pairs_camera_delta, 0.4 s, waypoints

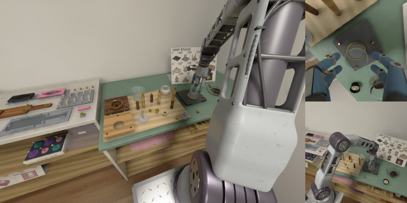R 299 -104 701, 0 73 68, 20 -67 71, 75, tips 19 -45 146, 18 46 147, -18 46 147, -18 -46 146. Head -18 43. Camera 1313, 0 -74 -68

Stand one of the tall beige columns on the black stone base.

position x=-1 y=-7 z=-6 grip=-10 thumb thumb_x=-1 thumb_y=+7 thumb_z=+0 index index_x=+0 index_y=-6 index_z=+0 middle middle_x=+0 middle_y=-6 middle_z=+0 ring ring_x=+0 ring_y=+7 ring_z=+0 | head pan=-0.2 tilt=+0.0
